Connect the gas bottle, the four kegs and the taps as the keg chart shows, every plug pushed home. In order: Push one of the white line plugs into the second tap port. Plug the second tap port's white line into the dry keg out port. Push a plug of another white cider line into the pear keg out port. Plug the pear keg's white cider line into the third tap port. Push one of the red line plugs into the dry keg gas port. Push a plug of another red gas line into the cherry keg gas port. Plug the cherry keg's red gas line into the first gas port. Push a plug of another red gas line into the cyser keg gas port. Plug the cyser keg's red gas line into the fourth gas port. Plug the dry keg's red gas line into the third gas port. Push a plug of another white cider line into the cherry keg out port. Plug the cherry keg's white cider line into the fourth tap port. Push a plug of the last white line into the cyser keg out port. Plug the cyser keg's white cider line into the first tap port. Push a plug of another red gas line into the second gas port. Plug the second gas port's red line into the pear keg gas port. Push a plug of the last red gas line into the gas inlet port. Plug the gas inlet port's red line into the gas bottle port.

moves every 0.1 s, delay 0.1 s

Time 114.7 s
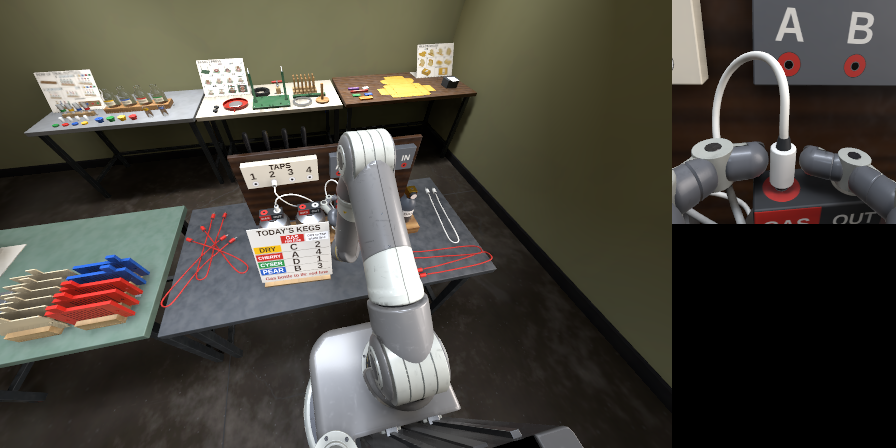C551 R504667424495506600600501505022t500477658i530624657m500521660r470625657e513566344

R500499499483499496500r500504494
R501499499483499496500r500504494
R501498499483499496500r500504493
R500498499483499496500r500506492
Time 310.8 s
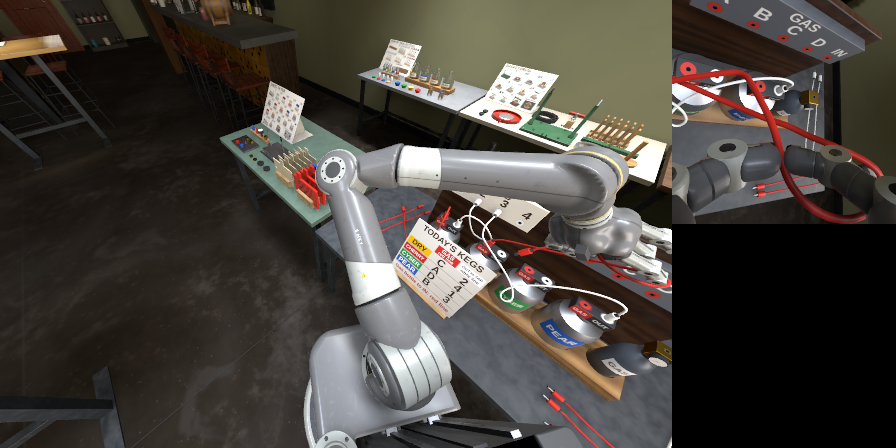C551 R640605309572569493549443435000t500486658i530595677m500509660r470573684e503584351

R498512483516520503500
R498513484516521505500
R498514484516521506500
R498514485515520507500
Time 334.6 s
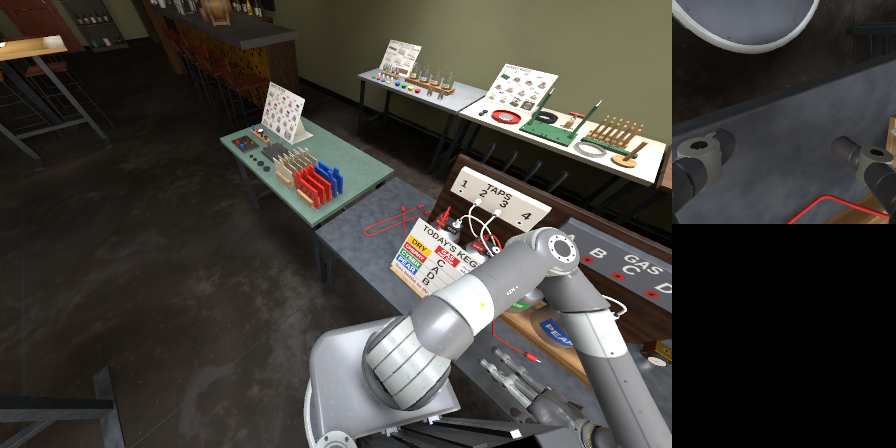C551 R624706253479589541459454579076t500450676i530624657m500549678r470622659e614609313

Rr500501499
R500500500
Rr500502498
hold
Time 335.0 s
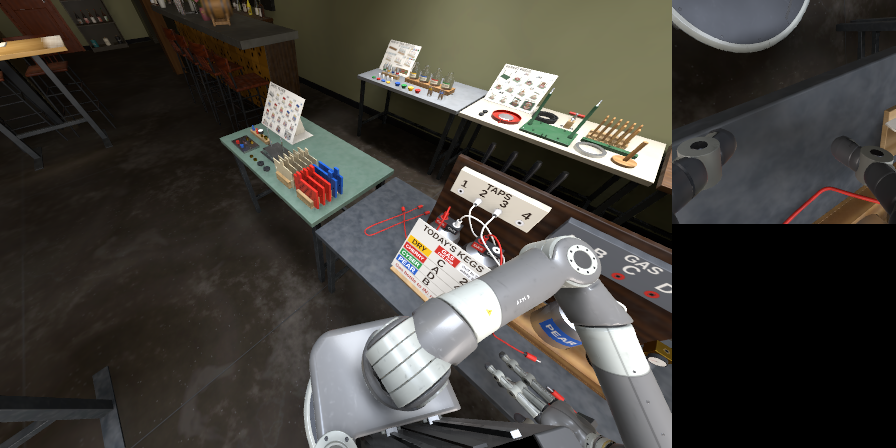C551 R625705250478587544461450578076t500450676i530624657m500549678r470623658e617607307

hold
R501495498500495498500t500505495m500495495r500502498
R503490497501488495500t500510489m500488485r500502498
R505490499502480492500t500513484m500487483
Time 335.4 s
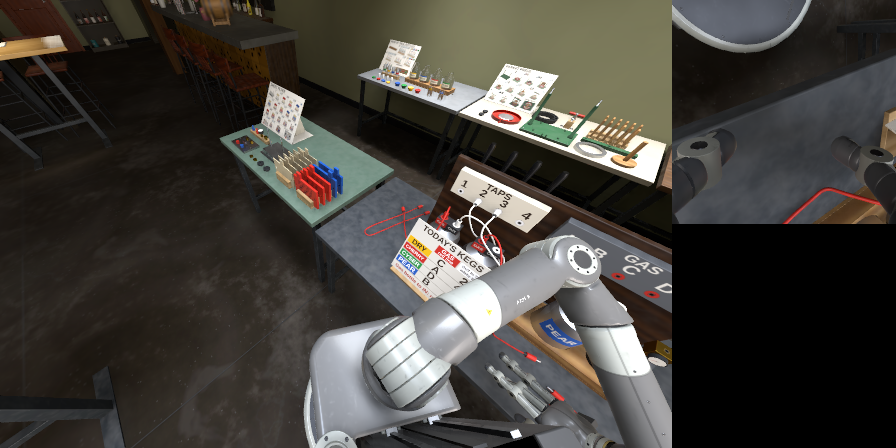C551 R625705249478587544458451577074t500451675i530624657m500547677r470623659e617606307

R505493502502473489500t500512486m500489487
R505497505502470488500t500509491m500490495
R505500506501469489500m500491499
R505501507501469489500m500495500
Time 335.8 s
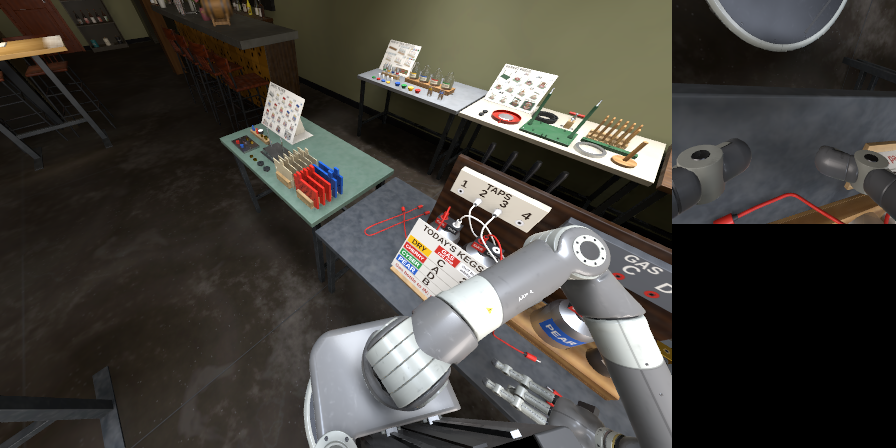C551 R627702250476589538426458553043t500465659i530624657m500532660r470622659e615599309

R504502509502469490500t500502500m500496499
R503503509502469491500t500504502m500498500
R503503509502469491500t500501500i500499501m500494498r500502498
R502503510502468492500t500503501i500501500m500499500r500503497
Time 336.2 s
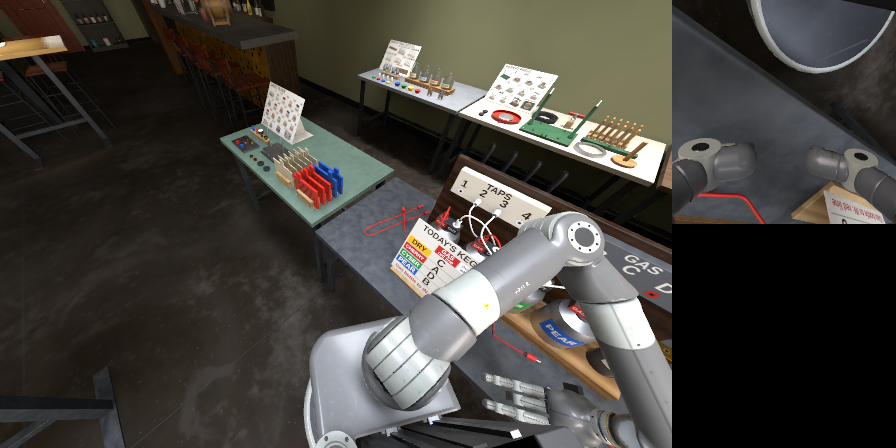C551 R629703253474592528405471510033t500469657i530624657m500525660r470622659e611594314

R501503510502468492500t500502500i500499501m500497499r500502498
R502502509502468493500t500505499i500495504m500494498r500499501
R502502509502469494500t500502500i500500499m500502501r500504496
R502502509502469494500i500504496
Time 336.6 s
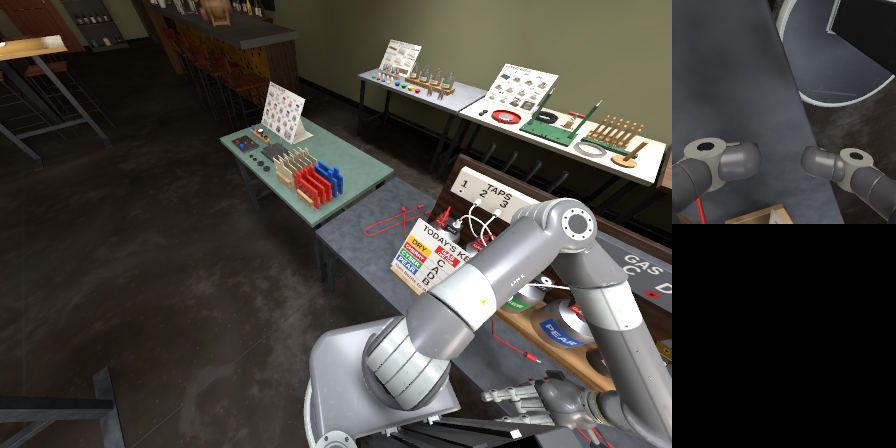C551 R630704257474595517412484456024t500473657i530619662m500520659r470620661e605587319

R501501508502468495500i500505496
R501501508502468495500i500505496r500505496
R501501508502468496500i500505496r500503497
R501500508502468497500i500503497r500503497
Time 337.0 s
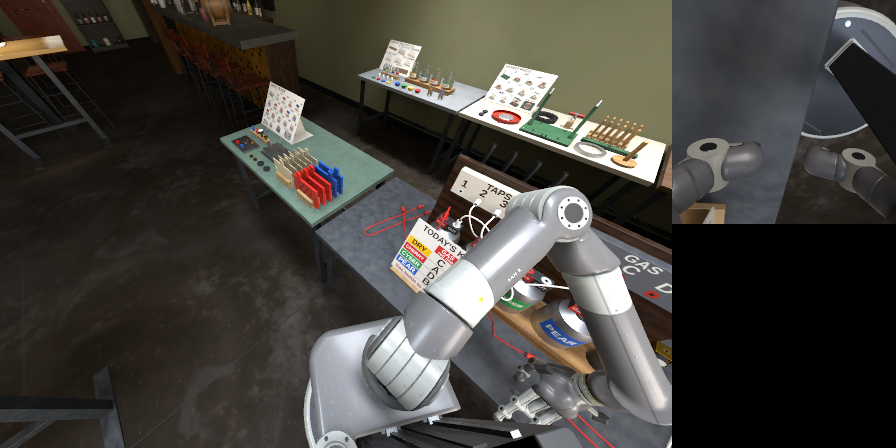C551 R631705261475596509438491422028t500473658i530622660m500524660r470622660e601583321

R501500508501467497500r500501499
R502500507501467497500e488490506
R502500507501468498500e489490505
R502499506501468499500e490489502
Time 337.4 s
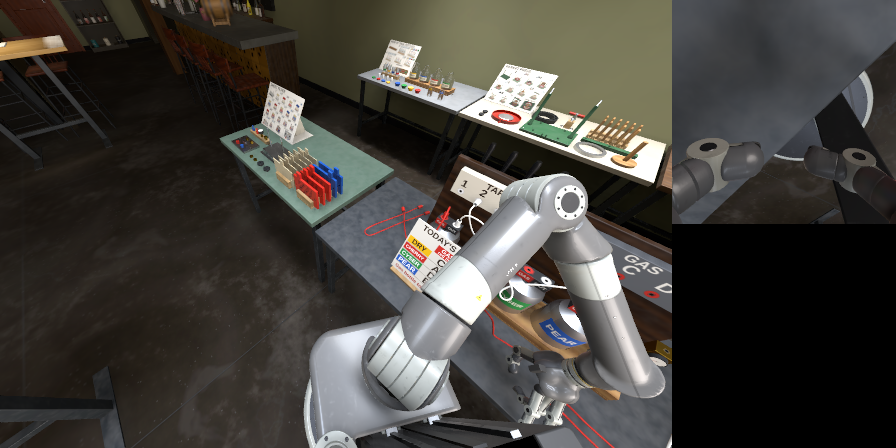C551 R632705264478598498490496401028t500473658i530624657m500525660r470625657e595576324

R502499505501467499500e490488501
R503499505501467500500
R503499505501468500500
R504499505500468501500
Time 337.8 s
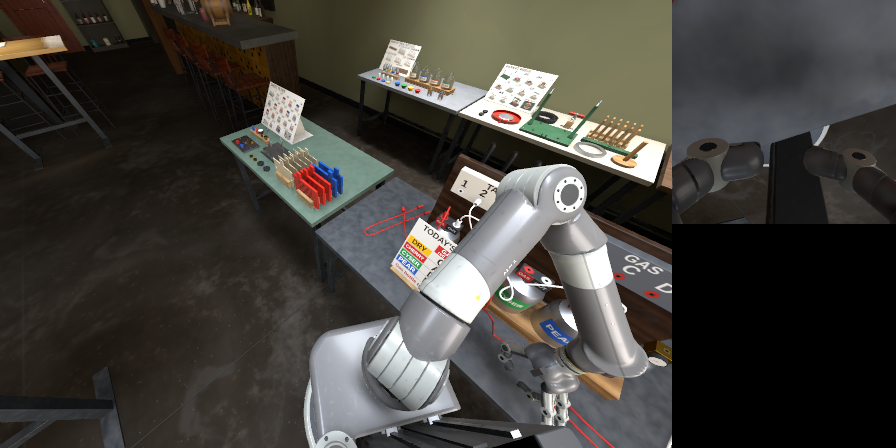C551 R633705266481598491535498406028t500473658i530625657m500525660r470625657e592572324

R504498504500467501500
R505498503500467501500
R506498502499468502500
R507498501498468503500
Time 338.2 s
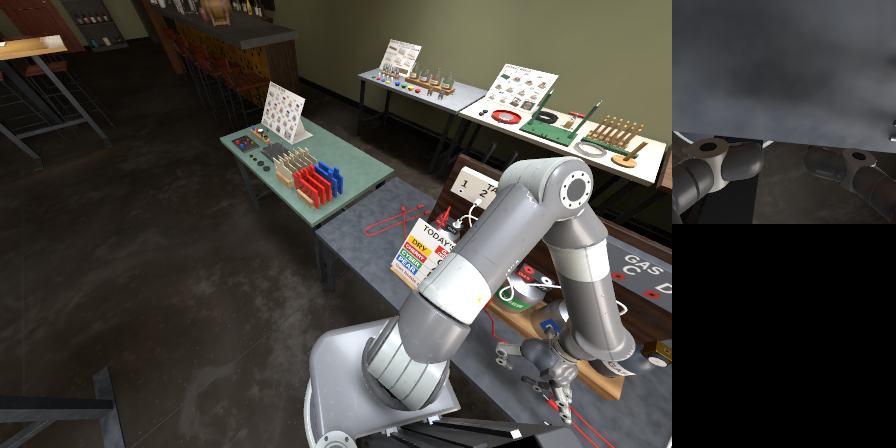C551 R635704267487598483576499435028t500473658i530625657m500525660r470625657e589567322

R507498502499468503500
R507498501499468503500
R508499500498468504500
R509500500497467504500
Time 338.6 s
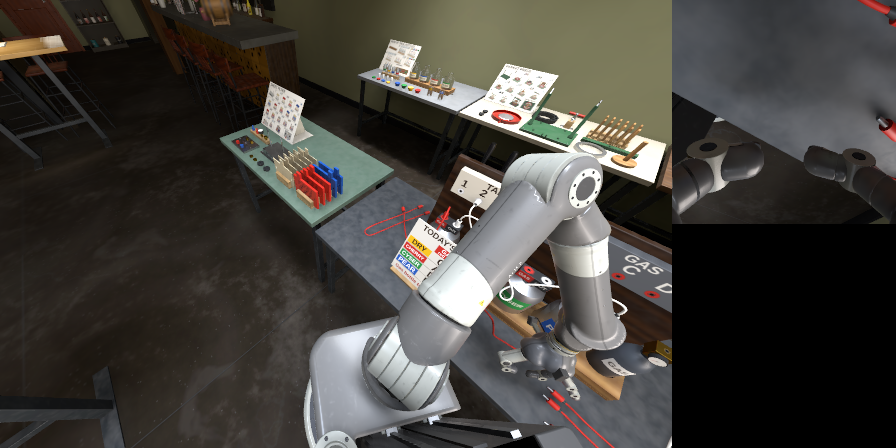C551 R638703268493597476598502480028t500473658i530625657m500525660r470625657e587563320

R509500500497468504500
R508501499497468505500
R508504498496468505500
R508507498496471505500
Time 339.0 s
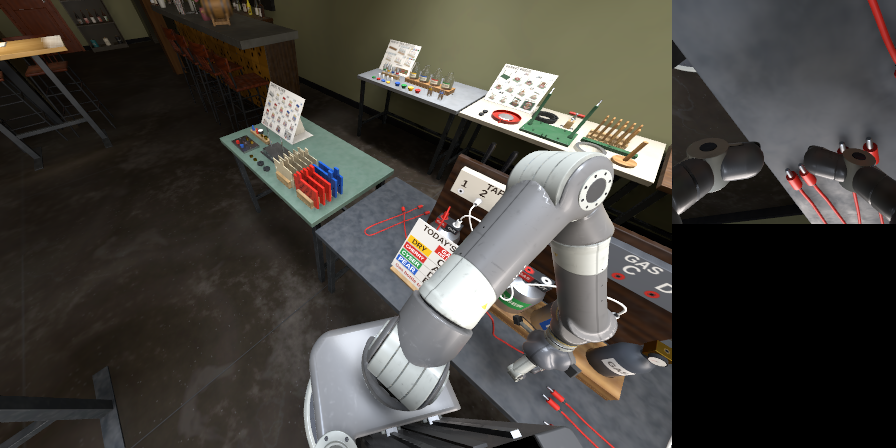C551 R642704268500595470595510530028t500473658i530625657m500525660r470625657e588561317

R506508499496474504500
R503509499497481503500
R501510499498489502500
R501507500499495501500
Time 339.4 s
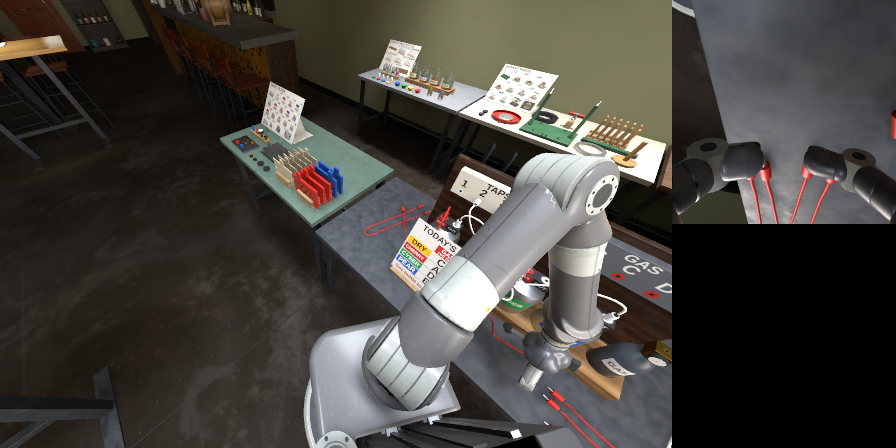C551 R645708267506594465574519564028t500473658i530625657m500525660r470625657e590563316

hold
hold
hold
hold
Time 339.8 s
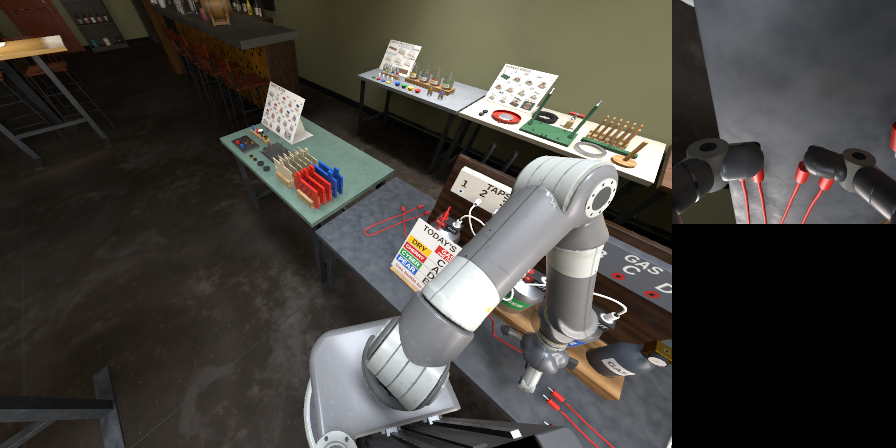C551 R645709267506593465572520566028t500473658i530625657m500525660r470625657e591563317

R500509500
R500518500501500499500
R501520500
R501516500
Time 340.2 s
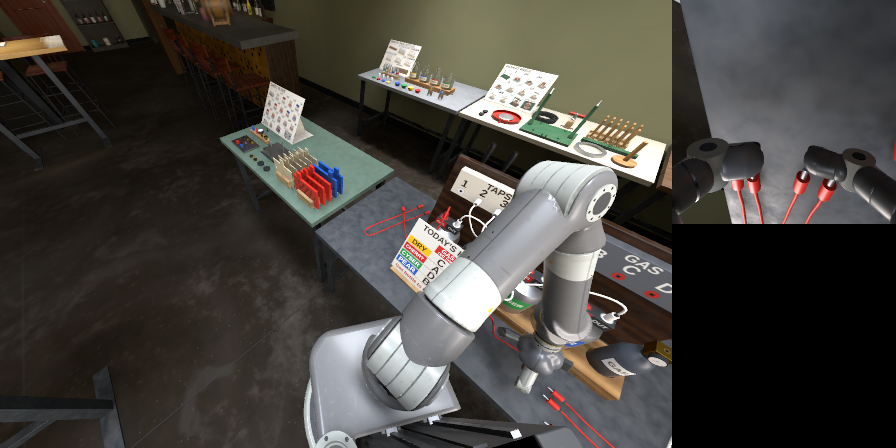C551 R645714267507594466572519566028t500473658i530625657m500525660r470625657e593566316

R500511500
R499507500
R496504498
R493502496
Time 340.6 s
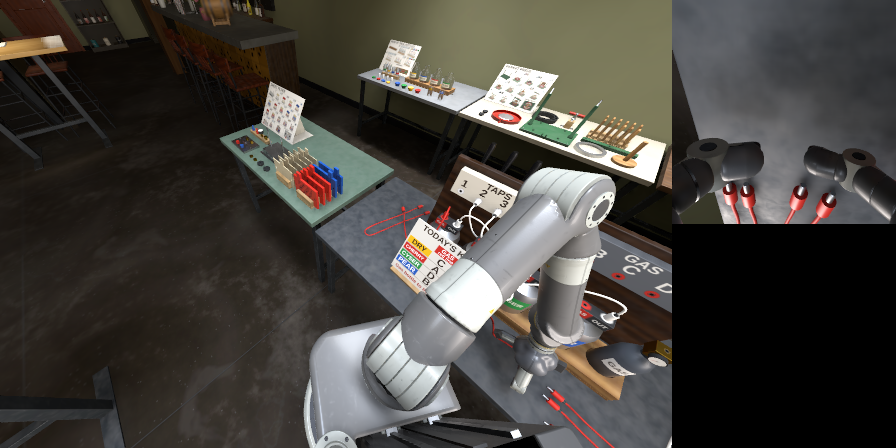C551 R645719267507594466572519566028t500473658i530625657m500525660r470625657e596569317

R488500493
R483500489
R478500487
R475500485
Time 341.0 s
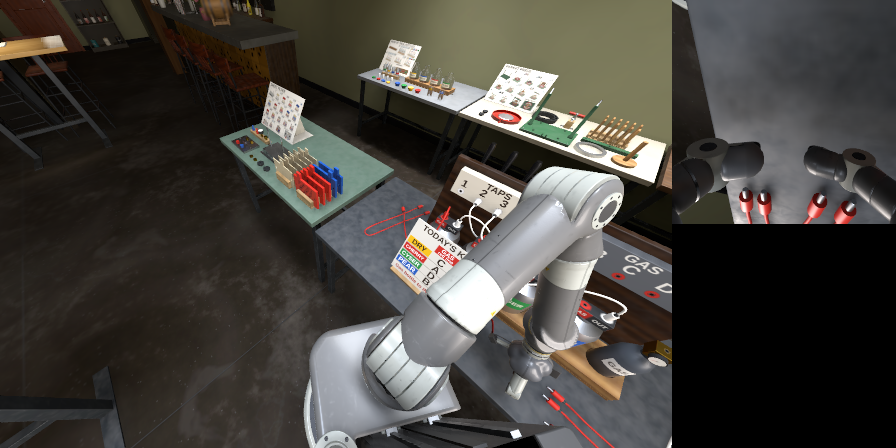C551 R639719263507594466572519566028t500473658i530625657m500525660r470625657e596568315

R474500484
R474500484
R474500485
R474500485
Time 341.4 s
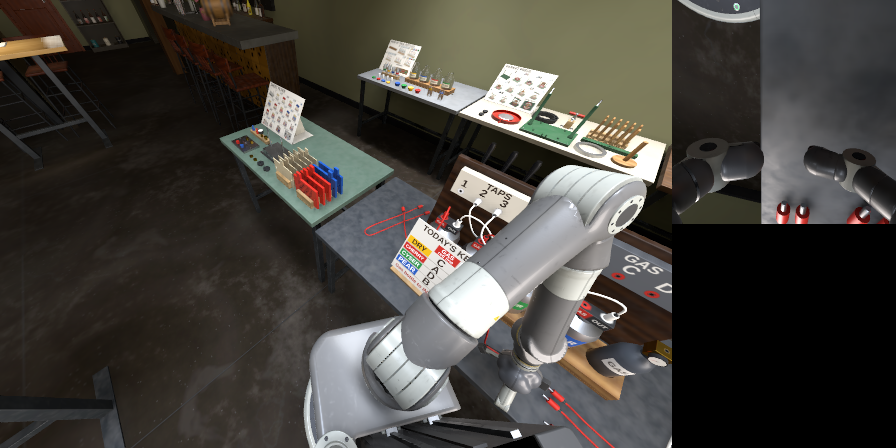C551 R628719256508594466572518567028t500473658i530625657m500525660r470625657e596564310

R477500486
R481500488
R486500492
R491500495
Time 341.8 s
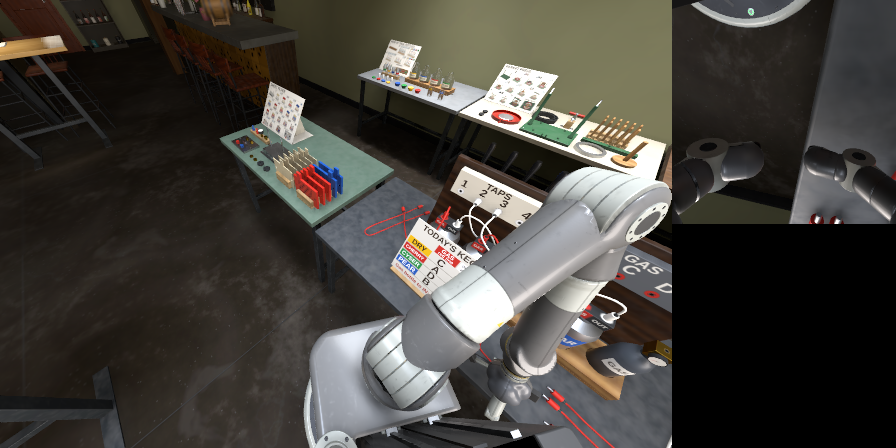C551 R618719250508594466572518567028t500473658i530625657m500525660r470625657e597561305

R497499498
R502496501
R504488503
R505480503
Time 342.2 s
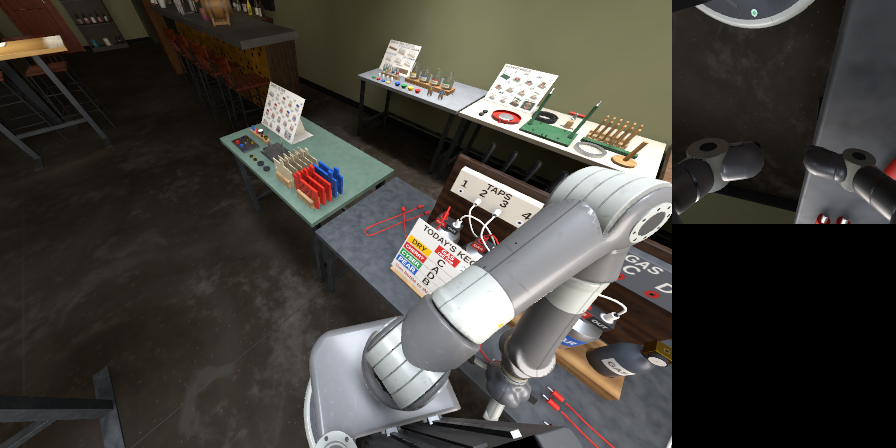C551 R617717250507594466572518566028t500473658i530625657m500525660r470625657e595559305

R504472502
R503469502
R501480501
R500494500
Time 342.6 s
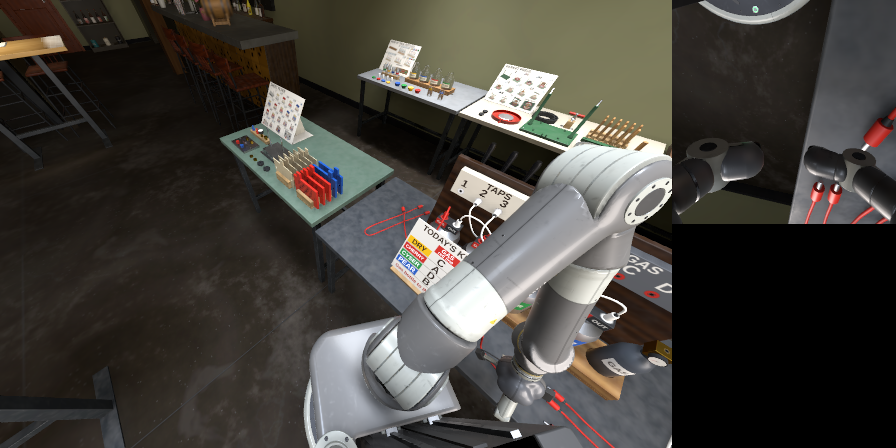C551 R619705251508594466572518567028t500473658i530625657m500525660r470625657e586551305

hold
R501500500
R500498501
R501492505
